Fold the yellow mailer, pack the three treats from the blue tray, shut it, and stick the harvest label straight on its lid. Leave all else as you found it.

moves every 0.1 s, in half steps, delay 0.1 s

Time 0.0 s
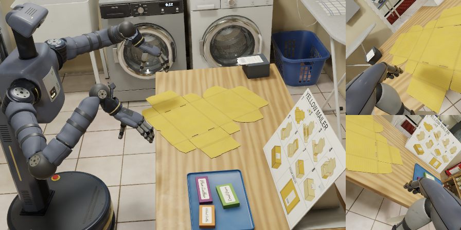C533 R446739588500600500599500489096t515488623i521606624m504606625r487607622l472604602e370732544 L461732707500600500401500511096t515512623i521394624m504394625r487393622l472396602e411716779

hold
R500498500 L500496500
R500490500e500490500 L500490500e500490500
R500480500e500480500 L500480500e500480500
R500470500e500470500 L500470500e500470500
R499462501e500464500 L499462501e500464500
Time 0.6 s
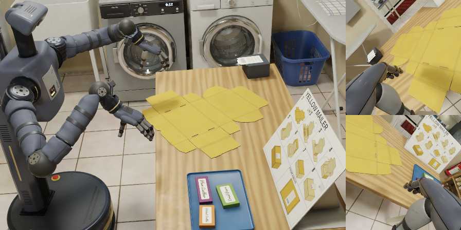C533 R446736588500600500599500489096t515488623i521606624m504606625r487607622l472604602e370730544 L461729707500600500401500511096t515512623i521394624m504394625r487393622l472396602e411714779

R499454501e501458501 L500454500e500458500
R500448500e503454500 L500448500e501452499
R500450500e503454500 L500450500e501454499
R500456500e500458500 L500456500e500458500
R500458500e500458500 L500460500e500458500
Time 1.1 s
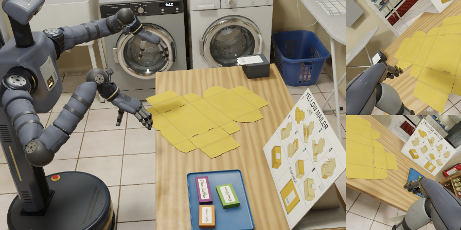C533 R446723588500600500599500489096t515488623i521606624m504606625r487607622l472604602e370718545 L461716707500600500401500511096t515512623i521394624m504394625r487393622l472396602e411702779

R500458500e500458500 L500460500e500458500
R500458500e500458500 L499458501e500458500
R500460500e499460499 L499458501e500460500
R500462500e500462500 L500462500e500462500
R500462500e500462500 L500464500e500462500
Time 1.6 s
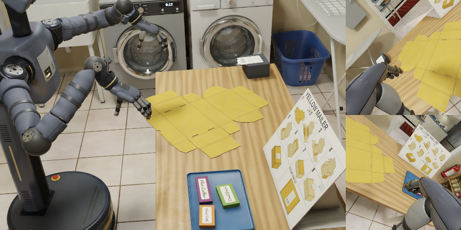C533 R446712588500600500599500489096t515488623i521606624m504606625r487607622l472604602e370707545 L460704707500600500401500511096t515512623i521394624m504394625r487393622l472396602e411691779

R500464500e500462500 L500464500e500462500
R500464500e500464500 L500462500e500464500
R500462500e500464500 L500462500e500464500
R500462500e500464500 L500464500e500464500
R499464501e499464499 L500464500e500464500
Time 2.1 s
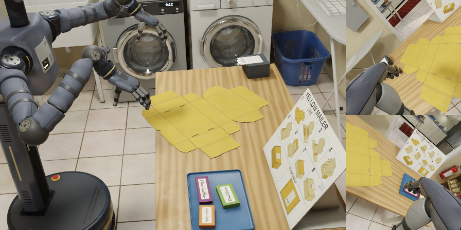C533 R446701588500600500599500489096t515488623i521606624m504606625r487607622l472604602e371697545 L461694707500600500401500511096t515512623i521394624m504394625r487393622l472396602e411681779

R499466501e500464500 L500464500e500464500
R500466500e499466501 L497466500e500466500
R500460500e499462501 L499462501e499462501
R500456500e500456500 L500456500e500454500
R500458500e499456499 L500456500e500456500
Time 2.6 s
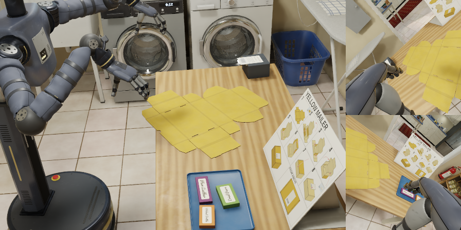C533 R446691588500600500599500489096t515488623i521606624m504606625r487607622l472604602e370687545 L461684707500600500401500511096t515512623i521394624m504394625r487393622l472396602e411671779

R499458499e499458499 L500458500e500458500
R499460499e500460500 L500460500e500460500
R500462500e500462500 L500462500e500462500
R500470500e497464500 L500470500e499466501
R500480500e494472500 L500480500e497474503
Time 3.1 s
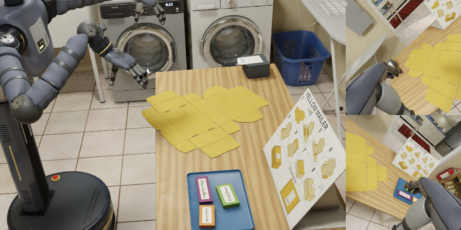C533 R446680588500600500599500489096t515488623i521606624m504606625r487607622l472604602e370675545 L461673707500600500401500511096t515512623i521394624m504394625r487393622l472396602e411659779

R499490501e497486500 L500490500e499486501
hold
hold
hold
hold
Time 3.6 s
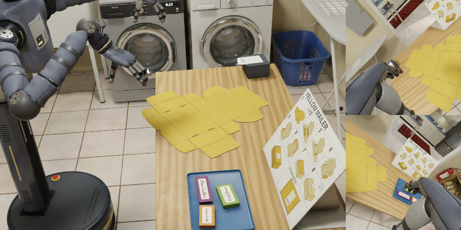C533 R446679588500600500599500489096t515488623i521606624m504606625r487607622l472604602e370672544 L461672707500600500401500511096t515512623i521394624m504394625r487393622l472396602e411656779

R500498500
B500500497
B500500489
B500500477
R499500496 B500500465
L499498496 B500500455
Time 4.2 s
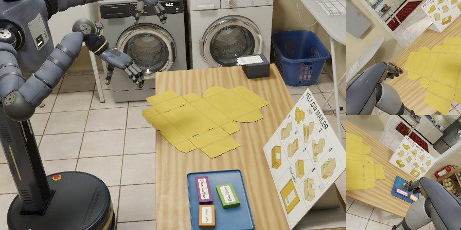C533 R443678585500600500599500486096t515488623i521606624m504606625r487607622l472604602e366672543 L462672703500600500401500514096t515512623i521394624m504394625r487393622l472396602e414656776

B500500446
R497500497 L499498496 B500500438
B500500432
B500500427
R497498500 B500500424
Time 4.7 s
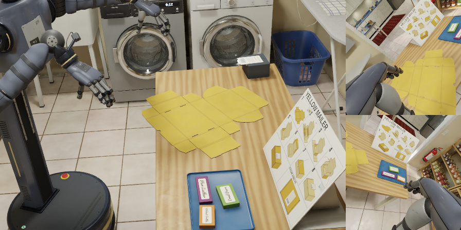C533 R418679558500600500593500463096t515488623i521606624m504606625r487607622l472604602e337672537 L465671668500600500407500538096t515512623i521394624m504394625r487393622l472396602e434656754

B500500422
B500500422
B500500423
B500500427
B500500432
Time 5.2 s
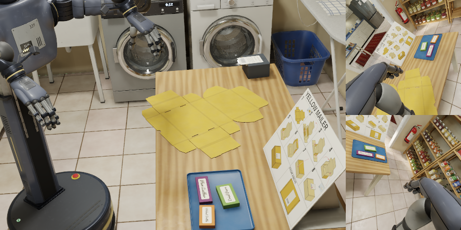C533 R380679535500600500578500437096t515488623i521606624m504606625r487607622l472604602e296671539 L457671627500600500422500563096t515512623i521394624m504394625r487393622l472396602e452656719

B500500439
R501500501 B500500447
B500500456
L503500503 B500500466
R503498503 B500500477
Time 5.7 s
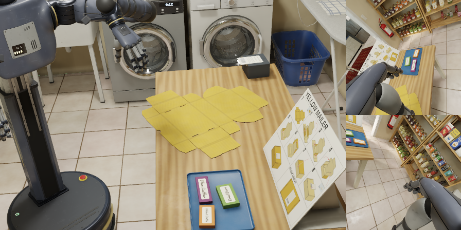C533 R350679526500600500563500423096t515488623i521606624m504606625r487607622l472604602e267672548 L444671601500600500437500577096t515512623i521394624m504394625r487393622l472396602e459656689

R504498502 B500500489
R504500502 L501500504 B503500497
B510500500
B519500501
B529500501
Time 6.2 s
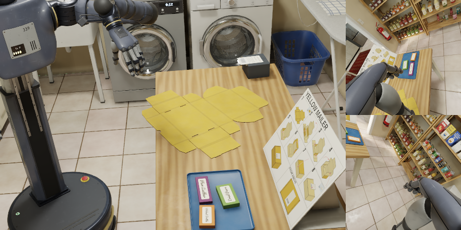C533 R348678524500600500561500421096t515488623i521606624m504606625r487607622l472604602e263672549 L444671596500600500439500579096t515512623i521394624m504394625r487393622l472396602e461656682

B538500501
B546500501
B553500501
B559500500
B564500500
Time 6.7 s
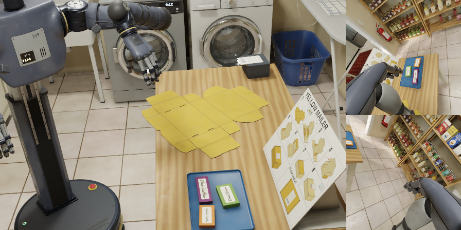C533 R363678505500600500561500421096t515488623i521606624m504606625r487607622l472604602e277672531 L459671577500600500439500579096t515512623i521394624m504394625r487393622l472396602e474656665

B567500500
B568500501
B568500501
B568500501
B565500500
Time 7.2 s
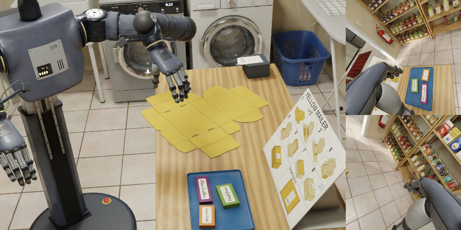C533 R386679476500600500561500421096t515488623i521606624m504606625r487607622l472604602e299672503 L481671548500600500439500579096t515512623i521394624m504394625r487393622l472396602e496656637

B561500500
B555500500
B549500501
B542500501
B533500500
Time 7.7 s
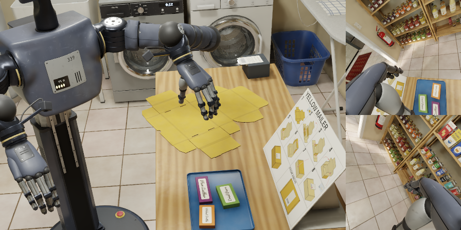C533 R405679451500600500561500421096t515488623i521606624m504606625r487607622l472604602e319672477 L500672523500600500439499579096t515512623i521394624m504394625r487393622l472396602e516656612

L498498504 B523500500
B514500500
B505500501
R497496505 B500500504
B499500511
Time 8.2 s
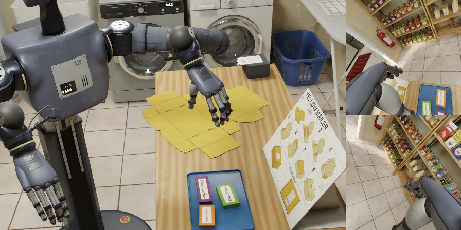C533 R411679444500600500562500421096t515488623i521606624m504606625r487607622l472604602e326672468 L506672517500600500438500579096t515512623i521394624m504394625r487393622l472396602e523656603

B500500520
R504500499 B500500528
L506502500 B500500534
B500500540
R500498503 B500500547
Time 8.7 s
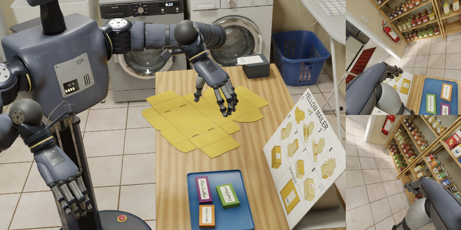C533 R425679447500600500569500427096t515488623i521606624m504606625r487607622l472604602e336672464 L513672529500600500431500573096t515512623i521394624m504394625r487393622l472396602e521656615

B500500553
R501500501 B500500559
L501500501 B500500564
R501500501 B500500568
B500500572
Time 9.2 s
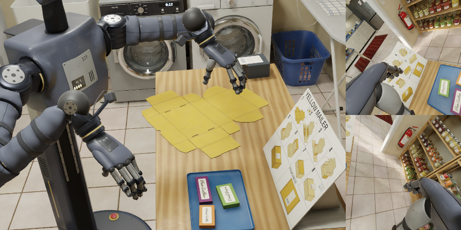C533 R455679460500600500583500444096t515488623i521606624m504606625r487607622l472604602e364672457 L523671558500600500417500556096t515512623i521394624m504394625r487393622l472396602e514656642

B500500576
R501500501 B500500579
R501500501 B500500581
B500500582
L499500501 B500500583
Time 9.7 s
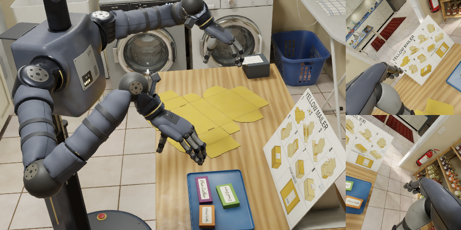C533 R488679483500600500595500468096t515488623i521606624m504606625r487607622l472604602e404672456 L527671596500600500405500532096t515512623i521394624m504394625r487393622l472396602e494656677

B500500584
B500500584
B500500583
B500500581
B500500578
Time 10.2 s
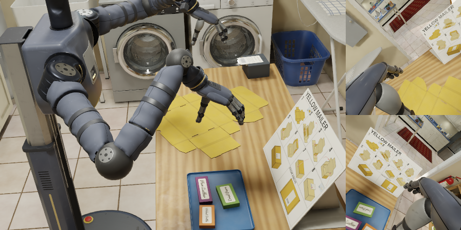C533 R519679524500600500600500502096t515488623i521606624m504606625r487607622l472604602e446672469 L518671644500600500400500498096t515512623i521394624m504394625r487393622l472396602e462656707

B500500575
B500500572
B500500568
B500500563
B500500557
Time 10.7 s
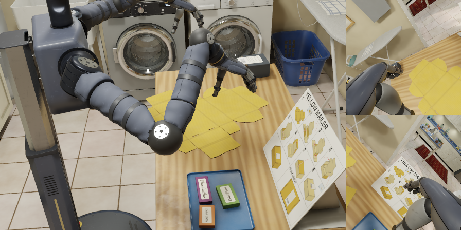C533 R532679559500600500596500527096t515488623i521606624m504606625r487607622l472604602e478672491 L501671675500600500404500473096t515512623i521394624m504394625r487393622l472396602e427656723

B500500551
R500500497 B500500545
B500500539
R500500497 L501500499 B500500532
B500500525
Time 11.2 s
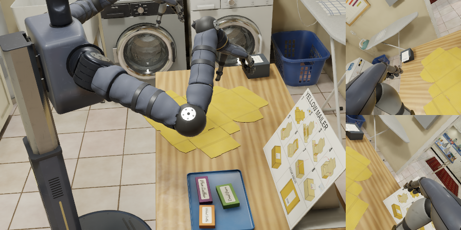C533 R535679589500600500589500545096t515488623i521606624m504606625r487607622l472604602e495672509 L482671696500600500411500455096t515512623i521394624m504394625r487393622l472396602e402656729

B500500518
R499500496 L502498496 B500500511
hold
hold
B500500500
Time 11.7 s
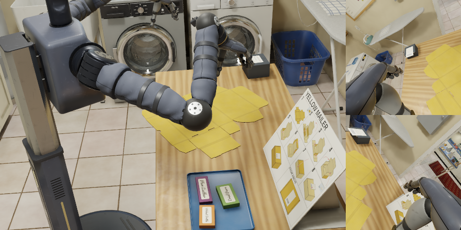C533 R535679596500600500587500550096t515488623i521606624m504606625r487607622l472604602e500672516 L477671701500600500413500450096t515512623i521394624m504394625r487393622l472396602e394656729

Lm500503500
Li498500500m500520498r500513502l500503502
Li496500500m500547483r500540494l502524507
Li495500500m502555459r502561468l506556494
Lm502538454r503550450l507560465
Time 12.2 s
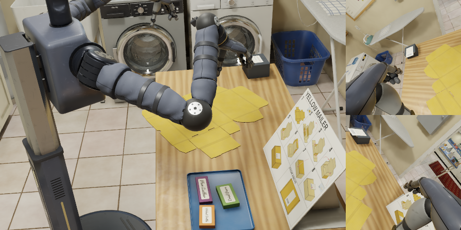C533 R535679596500600500587500550096t515488623i521606624m504606625r487607622l472604602e500672516 L477671701500600500413500450085t515512623i518395624m504431616r487423620l473412608e394656729

Li498500500m502515468r502524457l504537454
Lr501505479l501509465
hold
Lm500500499r500499495l501499495
Rm500497500
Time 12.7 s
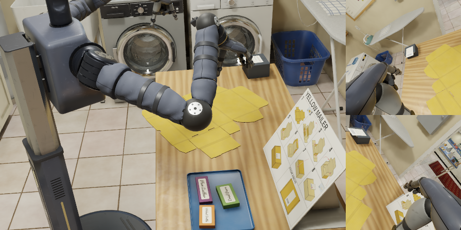C533 R535679596500600500587500550096t515488623i521606624m504606625r487607622l472604602e500672516 L477671700500600500413500450072t515512623i515395624m506457575r490461571l478462561e394656729

Ri498500500m500480498r500487501l500497502 Lr500500498
Ri496500500m500453483r500460494l502476507 Lr500500499
Ri495500500m502445459r502439468l506444494 Lr500500499
Rm503462454r503450451l507440465
Ri498500500m502485468r502476457l504463454
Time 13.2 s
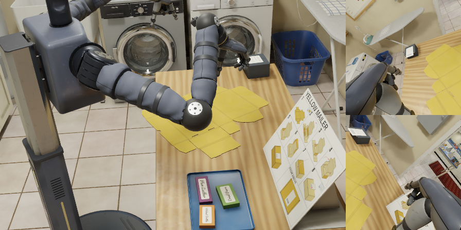C533 R535679596500600500587500550079t515488623i517606624m504558607r487563613l474575609e500672516 L477671700500600500413500450072t515512623i515394624m506457574r490460567l479461560e394656729

Rr501495479l501492468
Rl500501486
Rt500501500i500498500m500500499r500501495l501501494
R500500500500500494500t500510501i500490501r500501495 L502510496503502495500
R497500500501500489500t500513501i500487501 L504524489508506485500
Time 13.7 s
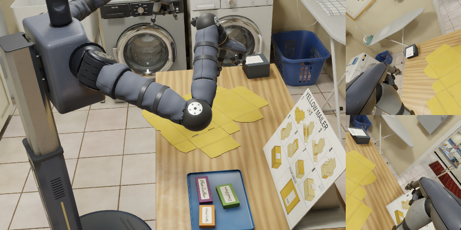C533 R535679596500600500587500550069t515489623i516603624m506543575r490540568l479539560e500672516 L477671700500600500413500451072t515512623i515394624m506457574r490460567l479461560e394656729

R496500498502498487500t500514499i500485494 L505538485510510478500
R496500498501498486500t500512493i500486487 L507548483509514476500
R491508502501496483500t500512486i500494492 L508560479506516476500
R485518508501492480500t500503494i500496492 L511568477503516476500
R477530507501488477500t500503494 L514570474499518477500
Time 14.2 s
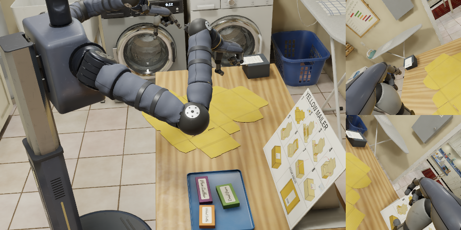C533 R535679596513599501585488551038t515510617i516582615m506543574r490540566l479539559e498672512 L480682697518598506410519460072t515512623i515394624m506457574r490460567l479461560e386664730

R470538508503486473500t500503496i500498499 L516572475496520480500
R464546511506482476500t500502496i500501500 L514572477494520481500
R464548513505480482500t500502499i500498499 L514572477494522481500e465532494
R464550513507478486500t500504501i501494498m500500497r500500498l500500498 L514572477494524484500
R465550512509478489500t500499500i500500499m500500499r500500499l500500499 L516572478495524486500
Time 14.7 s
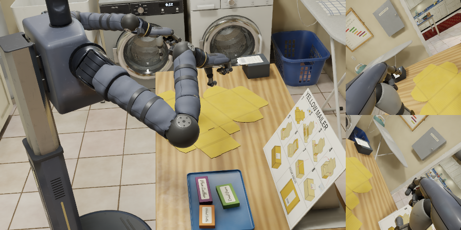C533 R526691599534594509571468563033t515514611i516579611m506543574r490540566l479539559e490676503 L485703689538592496410537478072t515512623i515394624m506457574r490460567l479461560e377675729

R467550511509478492500t500499499m500500501r500500501l500500501 L517572480498526489500
R465548512509478495500t500498498r500500501 L517572477499530490500
R465548512510476496500m500500501 L517572477501534492500
R467550511510476499500 L517572477502536493500
R467550511508476501500 L517560480503532495500
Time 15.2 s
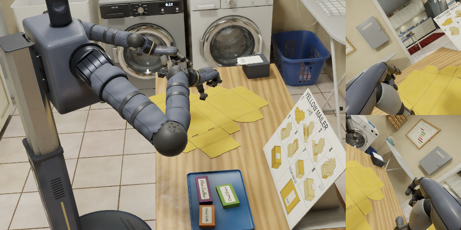C533 R517704603536590525553459574033t516513609i516580611m506543574r490540566l479539560e481675493 L490723682544589484411545503072t515512623i515394624m506457574r490460567l479461560e375682726

R468550512508474501500 L514544485504526499500
R470548511507472502500 L511534488504522499500
R470548511507470502500 L509532489504520499500
R468548512506470500500 L509534486506522500500
R468548512504468502500 L509534486508524503500
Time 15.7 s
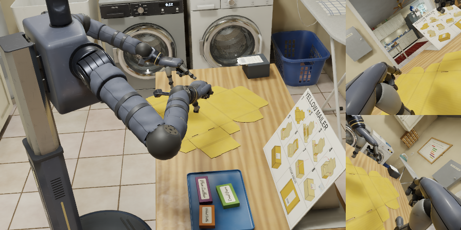C533 R508718607527588539533454582033t516513609i516580611m506543574r490540566l479539560e477675489 L493735678541589477415546526072t515512623i515394624m506457574r490460567l479461560e384678727

R469550514501464501500 L511534488508524503500
R469548514500462500500 L512534489508524503500
R474540513500468500500 L511536488508524506500
R481530509497474500500 L511534488509524508500
R483524507497478500500 L509534486511524506500
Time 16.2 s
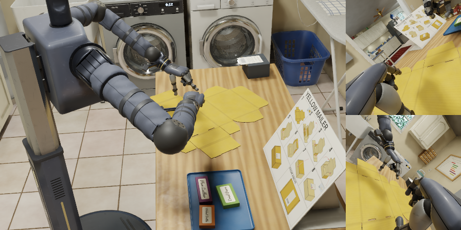C533 R500729610515588545509453588033t516513609i516580611m506543574r490540566l479539560e482673493 L495744675533591476421541546072t515512623i515394624m506457574r490460567l479461560e402665726

R485520508497480500500 L508532488511524506500
R483524507496478498500 L508532488511524509500
R484524506495476497500 L511530488512522511500
R484526506493476498500 L512532487514522509500e553494461
R484524506492476499500 L511532488514524509500e548502460
